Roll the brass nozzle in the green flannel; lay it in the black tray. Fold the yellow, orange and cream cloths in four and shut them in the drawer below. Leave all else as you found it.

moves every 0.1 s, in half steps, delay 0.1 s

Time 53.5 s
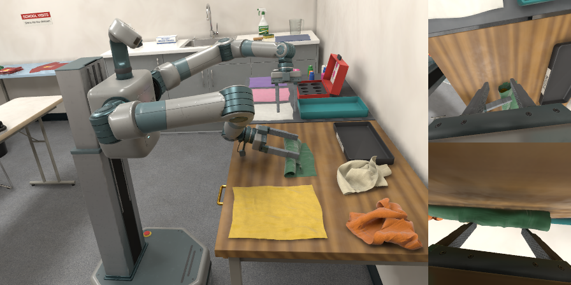C525 R570660564595528487517491598128e509590506 L568644621495593463599500487061e505584700

R497508498
R498510499
hold
hold
hold
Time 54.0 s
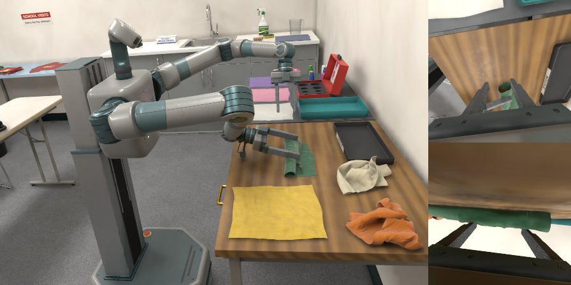C525 R570660564595527486517492598127e510590506 L568644621495593463599500487061e505584700

hold
R497510498
R498510499
R502512497
R506512497
R514512496
R519514495e500508496
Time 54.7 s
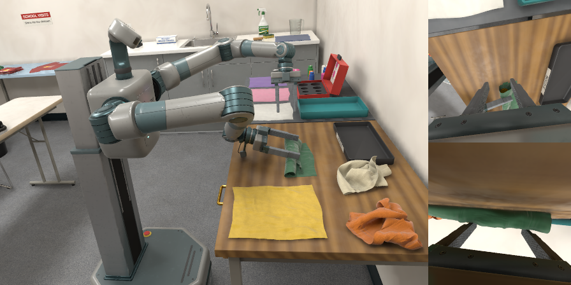C525 R571660564595527486517492598128e510591506 L568644621495593463599500487061e506584699

R524514495e500506496
R526514495e500508496
R531514495e501512491
R534514494e501512491
R534512494504498500500e501512498
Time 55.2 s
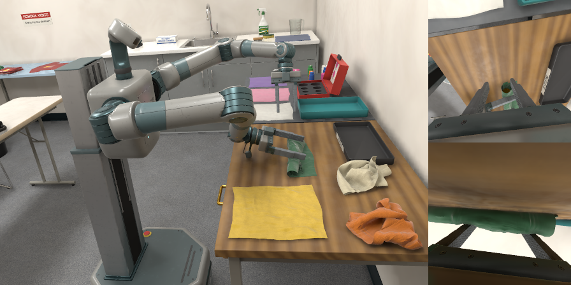C525 R576661563595527486517492598128e509590505 L568644621495593463599500487061e505584699

R534514494
R534514494
R531514495
R525512496500498500500
R521510496
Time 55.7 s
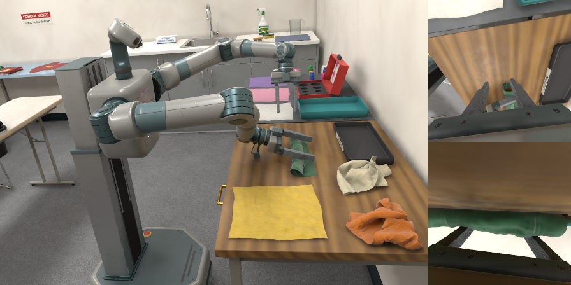C525 R584662562595528487516491598128e509591505 L568644621495593463599500487061e506584699

R518510497
R515508497
R510508499
hold
hold
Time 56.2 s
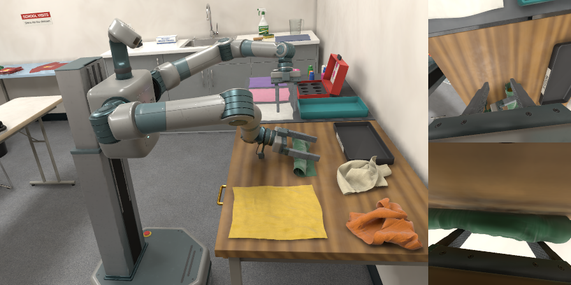C525 R589663562595528487516491598128e510592504 L568644621495593463599500487061e505584700

hold
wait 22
R503506499
R505508499
R511508497
R516510496
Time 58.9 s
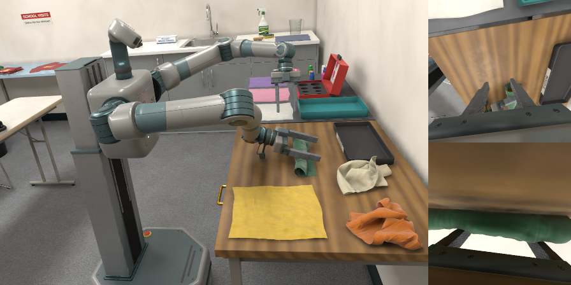C525 R590663562595528487516491598128e510592504 L568644621495593463599500487061e505584700

R521510496501498498500e502514504
R525512496e501510505
R528512496e502510508
R528512496
R526510495
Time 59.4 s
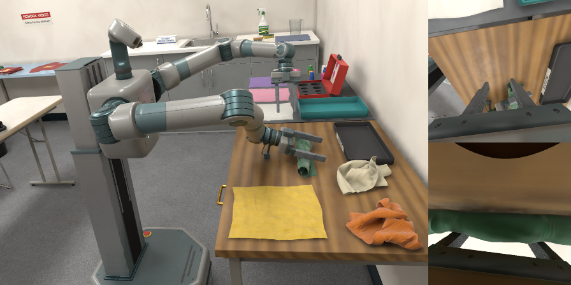C525 R595663561595528488516491598128e510593505 L568644621495593463599500487061e505584700

R524510495
R524508495504498498500
R521508496e502516504
R515506497e501510505
R510506499
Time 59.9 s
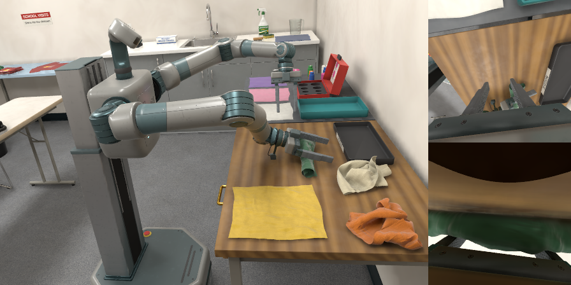C525 R601665560595529488515492599128e510593506 L568644621495593463599500487061e505584700

hold
hold
hold
hold
hold
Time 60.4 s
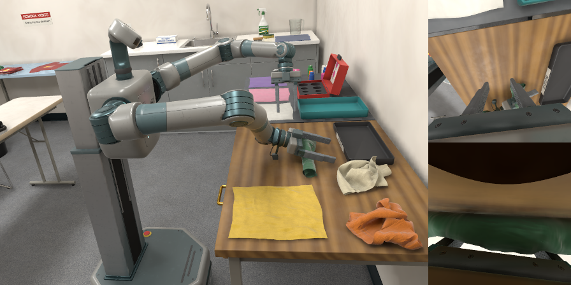C525 R602665560595529489515491598128e510593506 L568644621495593463599500487061e505584700

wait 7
R498498499 L502498497500500500503
R496490500 L507498495500500500507
R496482500500500496500 L516498493
R493474500 L524498491500500500503
R486472501 L529498489e522500466
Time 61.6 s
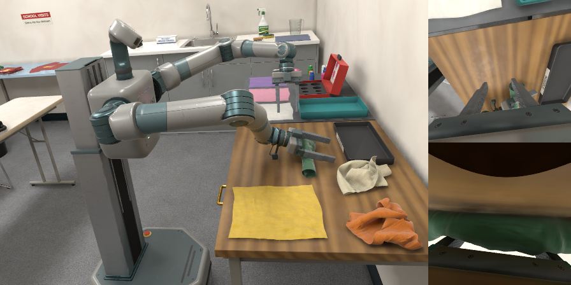C525 R602664560595529489515491598128e510593506 L570644620495593463599500487068e506584698

R477474500 L535498488500500500504e522498462
R465478500500502500500 L539498488
R457478503500504500500 L542498487501500498503
R449480505e499484506 L543498486
R445482507501504498500e499484506 L540498486501500498504
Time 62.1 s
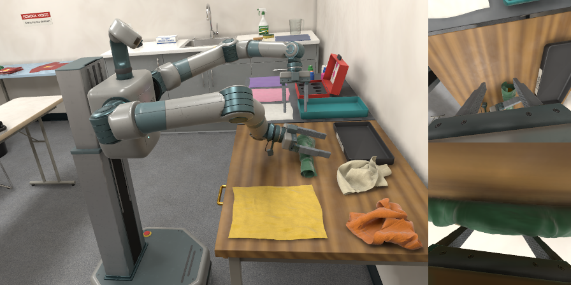C525 R596659561595528488515490598128e509589504 L578644618494593463599501487077e511584691

R445484507500504500500 L535498488
R449486505500504500500 L529498489498500499504
R460488502500504500500 L522498490
R471492502 L516498493501498498500
R484494500
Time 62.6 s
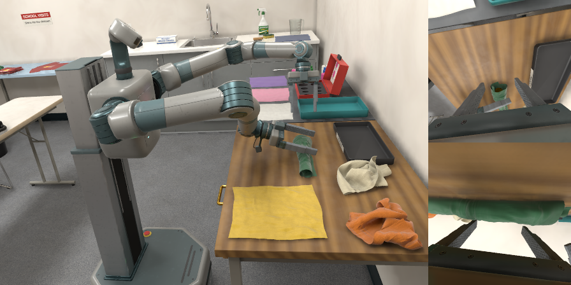C525 R585655562595528485518490598128e509585505 L587644616495592462599500487085e516585682

hold
L498498499500500500500
hold
hold
R496502500
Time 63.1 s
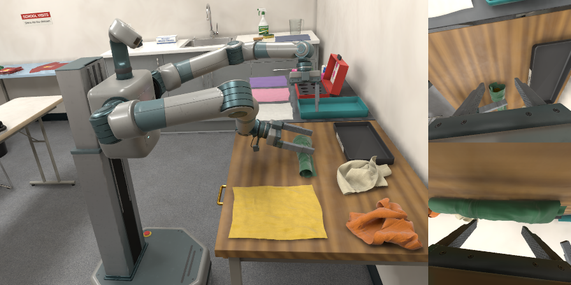C525 R583655562595528485519490598128e509585505 L588644616495593463599500487085e516585682

R494506503
R489510507
R486514508
R486514508e504512516
R487514506
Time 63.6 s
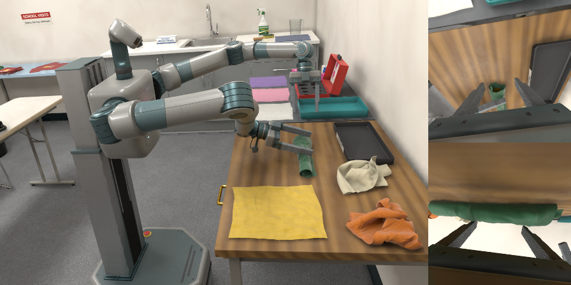C525 R582657564595528485519490598128e509587507 L588644615495593463599500487085e516585682

R491514504
R493512500
R496512500
R496512500
R496512500
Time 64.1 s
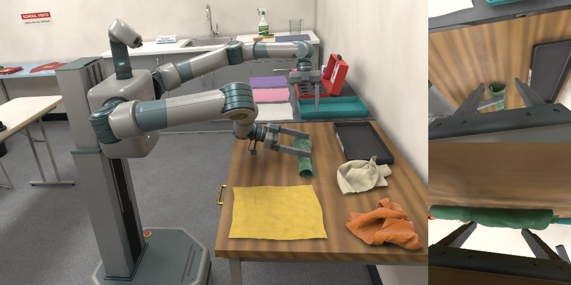C525 R581659564595527485518491598128e510588508 L588644616495593463599500487085e516585682

hold
hold
hold
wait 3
R498510499
R501510498
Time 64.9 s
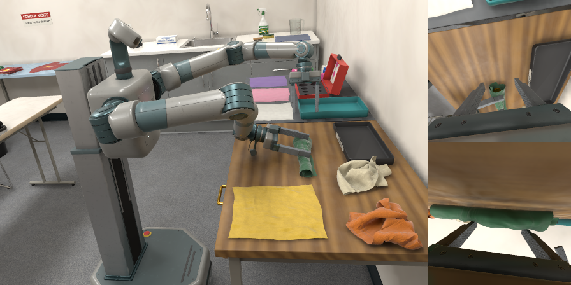C525 R581659564595526484518493598128e510589509 L588644616495593463599500487085e516585681

R508510498
R514512496
R521514496
R524514495506498501500
R528516496
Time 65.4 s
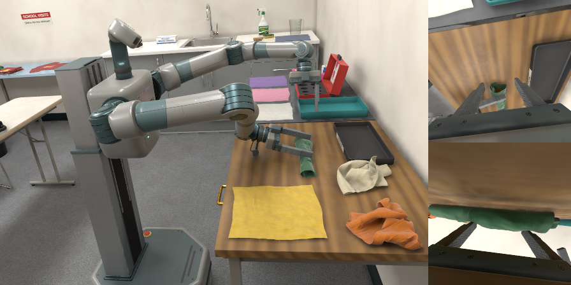C525 R584660564595526484519493598128e510590509 L588644615495593463599500487085e516585681

R531514495e501514491
R532514493508498502500e501512491
R534514494506496501500e500510496
R534516494 L498498499
R531516495
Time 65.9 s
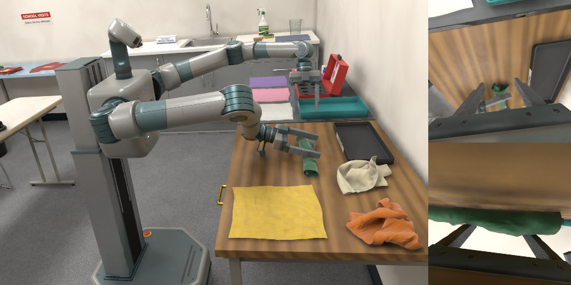C525 R591661563595527486517492598128e510590508 L588644616495593463599500487085e516585681

R529516494
R526514495504498500500
R524514495
R521512496507498500500
R515512497
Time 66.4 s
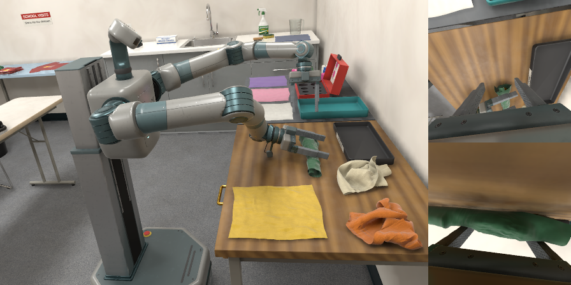C525 R598662562595527486516493598128e510592508 L587644615495593463599500487085e516585681

R511512497
R504512498
hold
hold
hold
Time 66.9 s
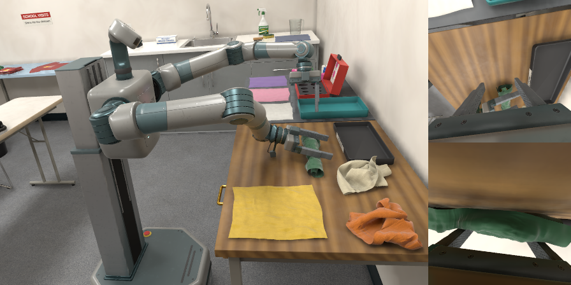C525 R600662562595528487516492598128e510592508 L588644616495593463599500487085e516585681

hold
R496504500
R494496499
R494484499e499492497
R493470496e498480496
R493460496
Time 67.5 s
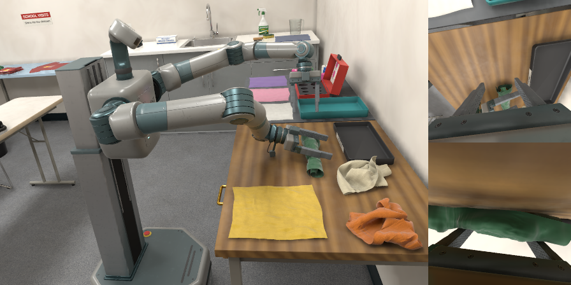C525 R600661562595528487516491598128e510590507 L588644615495593463599500487085e516585682

R490460497500498500494
R486466496495492504500
R483470493491484511494
R479472488485478517500
R473474482484476519494
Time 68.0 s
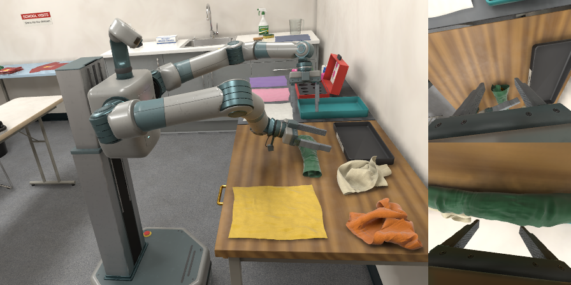C525 R597653561595531492510495599115e507581501 L588644616495593463599500487085e516585682

R467478476483474520500e471446439
R462478471482472522494e465456424
R457478466481472524500e462464415
R452478463481472524494e458470413
R449480461482470522500e455476411
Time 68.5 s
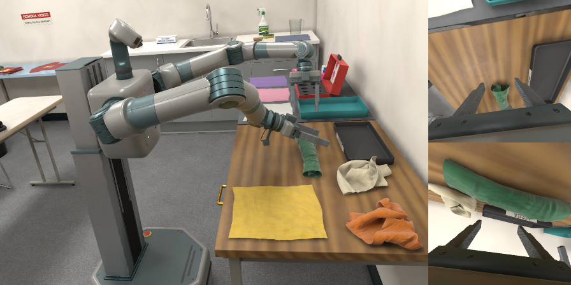C525 R590649555588547506489509599097e499570484 L588644616495593463599500487085e516585682

R446480457482470522494e451478413
R445482456481470524500e449482417 L496498495501500498500
R445482456481470524494e449472433 L497500489
R443486455480470526500e449464445 L495502481504500498500
R442486457481470524494e451458457 L493504473506500497500
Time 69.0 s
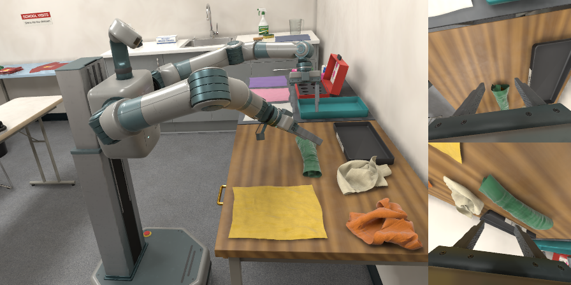C525 R579645547577561516466518592086e490565469 L588644615495593463599500487085e516585682

R443488460481470524500e456464465 L492504463510500494500
R444490461481470524496e459472467 L491506456510500494497
R443492462481470524500e465484468 L491506448511500493500
R441494463481470524495e468494467 L489508443511500493500
R435492464480470523500e470494471 L490508438514500492500
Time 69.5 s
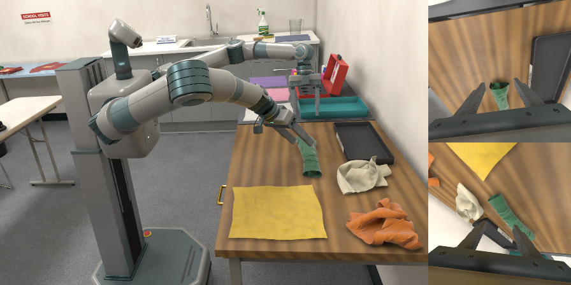C525 R567643537560577522443523579076e479558459 L587646607499595469599497487082e517583677

R429492463480470523496e471492474 L488510437514500492500
R424492460481470524500e470492476 L487510435515502490500
R422494459480468526496 L486510432515502490500
R420496458480468526500 L488510433517500491500
R422494459479470525495 L488508433516500493500e510484423
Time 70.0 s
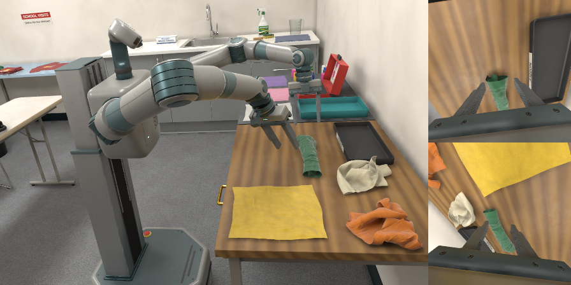C525 R552641528541589521422522559063e471555452 L585649592505598480599493486082e520579665

R424494460479470525500 L488508437514500492500
R427494462480470523496 L489508443514500492500
R431494464481470524500 L489508447512500491500
R436494467481472524495 L492506451511500493497
R445496470481474524500 L492504458508500493500
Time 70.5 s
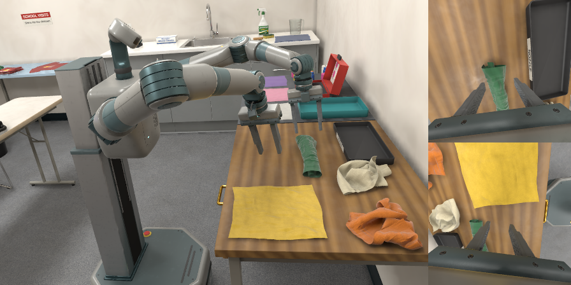C525 R534640518518598513407513534048e466554448 L583651577511599493598488485082e522575647

R454496476481474521496e511490518 L492504465507500495500
R463496483483476520500e516490523 L495502476506500497500
R472496488484478519500 L496500486
R485498494488486512500 L497498494
R492498498494492506500
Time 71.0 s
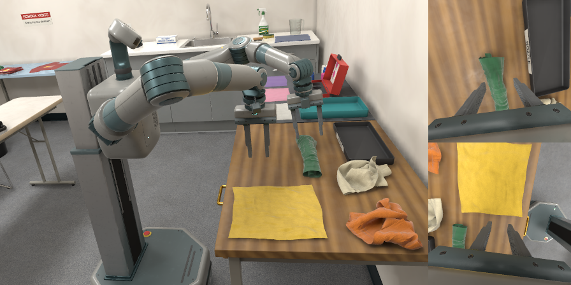C525 R526640513501600502401501515045e468552452 L582652570513599498598486484079e523575640

hold
hold
R499498502
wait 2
R500498504
L498500503
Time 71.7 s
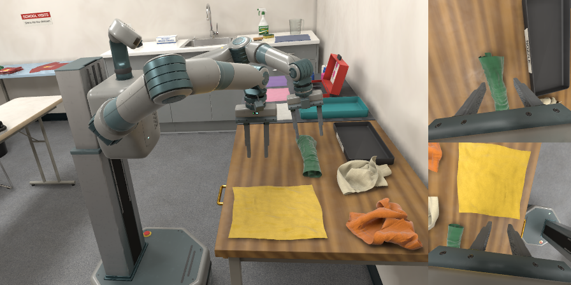C525 R525640513500600500401500512045e469552452 L582652570513599498598486484079e523575640

R500498504
hold
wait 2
L497504501
L496512500500500500497e502506492
L495526497500498500500e503512490
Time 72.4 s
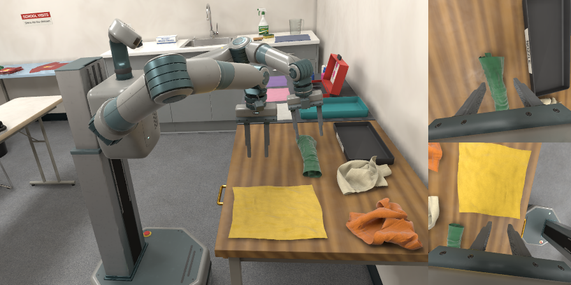C525 R526640513500600500401500512045e469552452 L582653570514599498598486484077e523576640

L494536494e504518489
L494546494
L495550493498498499496
L494550494498496499500
L494546494
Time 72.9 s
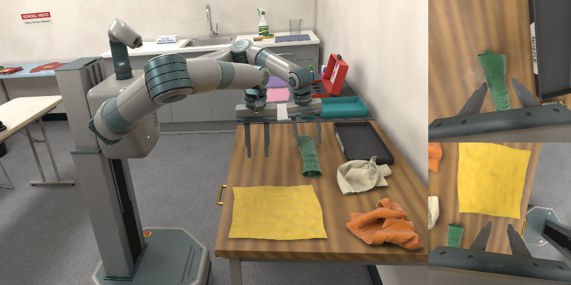C525 R526640513500600500401500512045e469552452 L581661569513599498598486485072e524579639

L493536496500498500500
L496524495
L497512498
L497504501500500500497
hold
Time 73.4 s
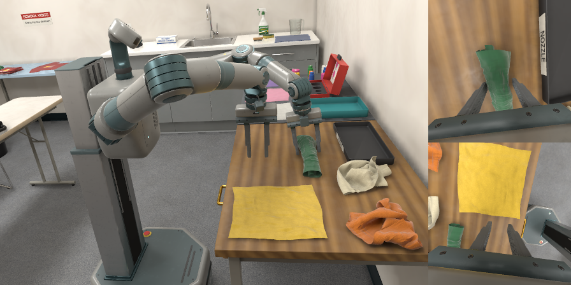C525 R526640513500600500401500512045e469552452 L580669567514599498598486487072e525584638

L498498503500500500466
L499498502
hold
hold
hold
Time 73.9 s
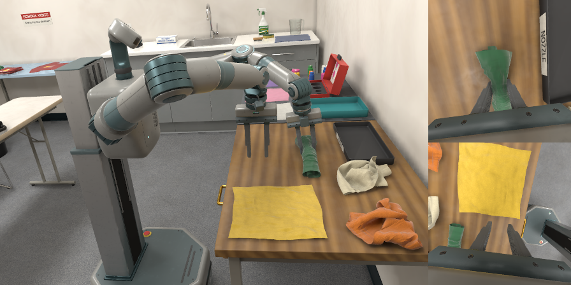C525 R526640513500600500401500512045e469552452 L580669567513599498598486487038e525584638

L497498501500500500490
L497498501500500500490
L499498502500500500490
hold
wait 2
L499492502
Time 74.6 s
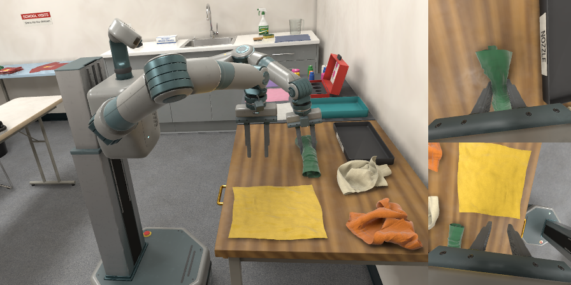C525 R526640513500600500401500512045e469552452 L580669567513599498598487487037e525584638

L501486503
L502474504
L504462505e495482497
L503452506
L503446506
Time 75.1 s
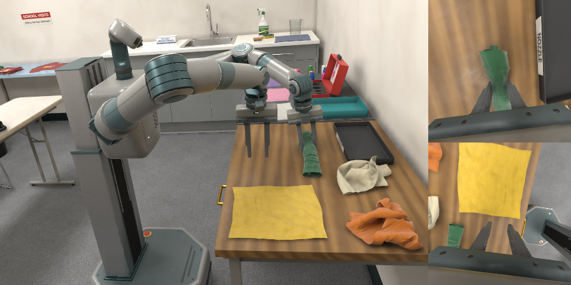C525 R526640513500600500401500512045e469552452 L581664568513599498598487487037e524581638

L504446505
L506450506498500499500
L504462505
L501470505
hold
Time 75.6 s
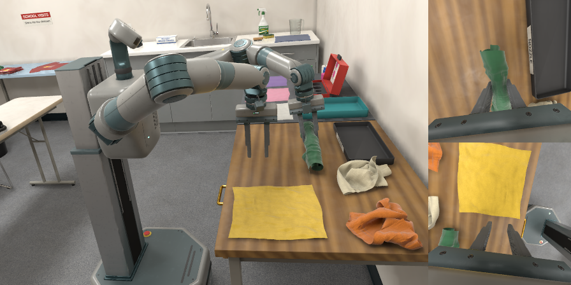C525 R526640513500600500401500512045e469552452 L583655569513599498598486487037e523577638

hold
L497494501
hold
hold
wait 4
B502500500
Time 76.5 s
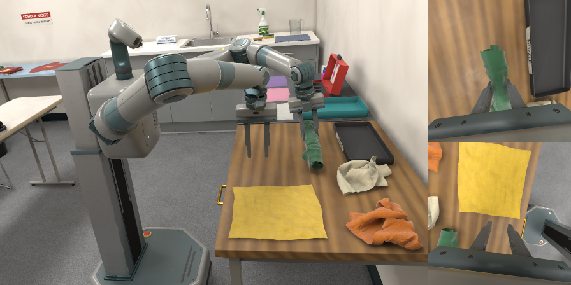C525 R526640513500600500401500512045e469552452 L583655569514599498598486487037e523577638

B504500500
B506500500
B507500500
B508500500
B508500501
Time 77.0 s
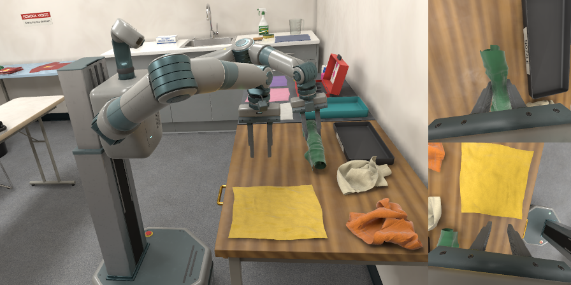C525 R529640513500600500401500512045e472552452 L586655568513599498598486487037e526577638

B509500501
B510500500
B510500500
B510500500
B510500500
